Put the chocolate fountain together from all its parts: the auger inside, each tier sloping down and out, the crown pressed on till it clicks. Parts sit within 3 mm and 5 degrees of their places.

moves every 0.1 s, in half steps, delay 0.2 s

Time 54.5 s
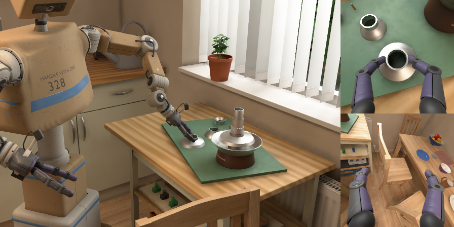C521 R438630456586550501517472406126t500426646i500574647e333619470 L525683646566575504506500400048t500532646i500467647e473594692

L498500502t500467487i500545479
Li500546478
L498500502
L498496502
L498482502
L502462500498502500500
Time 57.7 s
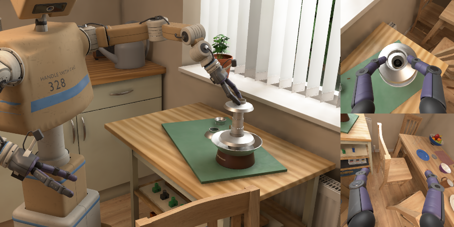C521 R438630456586550501517472406126t500426646i500574647e333619470 L567625605563575482472500404044t500530645i500469646e487567659

hold
hold
hold
L496508497500500498500
L497524495503500496500
L498544498503500496500
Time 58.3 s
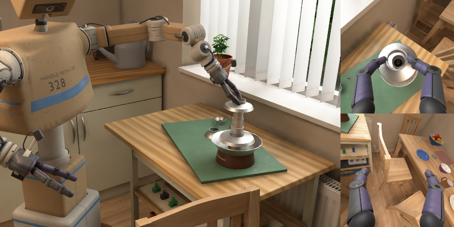C521 R438630456586550501517472406126t500426646i500574647e333619470 L567626605564575482472500404044t500530645i500469646e487568660

L498556500
L498548502
L497532504
L497514504
L497504504
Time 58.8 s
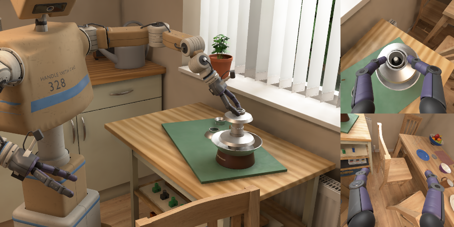C521 R439630456586550501517472406126t500426646i500574647e333619470 L566637604565574483472502404044t500530645i500469646e488574659

hold
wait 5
L498494502
hold
hold
hold
